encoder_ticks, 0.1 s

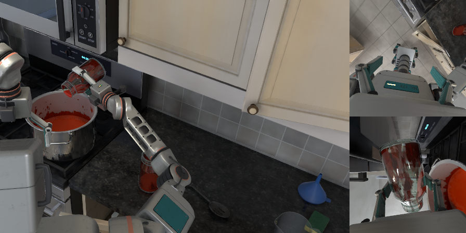R joints 74 32 -54 76 -117 27 -112, 854 -146 1260, 81 59 -2, 13 -22 -97, 95. L joints 143 10 -88 82 -88 134 -149, 343 11 1368, 0 0 -100, 0 -100 0, 144. Torso joints 310. Camera -500 -203 2115, 77 -20 -60, -18 -98 10
2893,2411,1430,2911,716,2351,771,95,3680,2161,1045,2980,1050,3567,353,144,310

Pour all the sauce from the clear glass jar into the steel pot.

2893,2411,1430,2912,714,2350,772,75,3680,2161,1046,2981,1051,3567,354,144,310
